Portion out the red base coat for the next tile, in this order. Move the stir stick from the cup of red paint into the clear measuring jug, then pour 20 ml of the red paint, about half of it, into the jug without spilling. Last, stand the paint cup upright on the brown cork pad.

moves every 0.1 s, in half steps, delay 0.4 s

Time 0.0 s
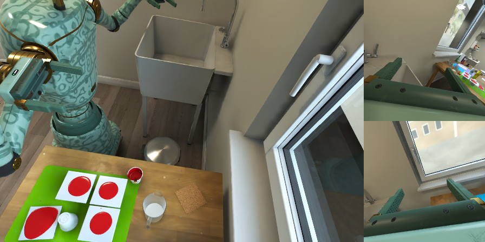C550 R446590344600507497496507400110e382655326 L495624552567507427427488432110e410671577

hold
R500498500
R501496502497498499500
R504494507493496497500
R509490511491494494500 L498498501
R511484514489492493500
R514480519485490491500
R517478527483486487500
R521478534482482485500e506498501
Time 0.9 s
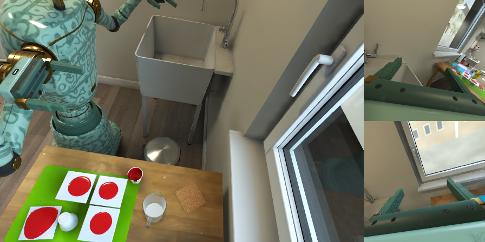C550 R446589344600506498498505400110e382655326 L495624552567507427428488432110e410671577

R523478542482480485500e503498498
R526480550483476484500e509498499
R527482559485472483500e513502502
R526484566488470481500e513504502
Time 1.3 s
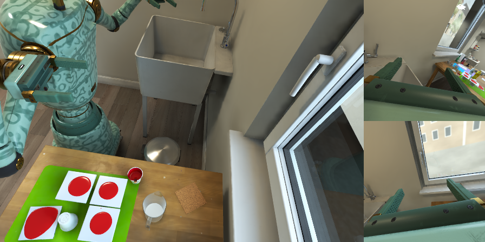C550 R450586349600499505505494400110e385655325 L495623552568507427428488432110e410671577

R523486572492466479500e514506503
R519486577495464480500e514506501
R514484576500462477500e514504503
R508482575506462475500e515508505
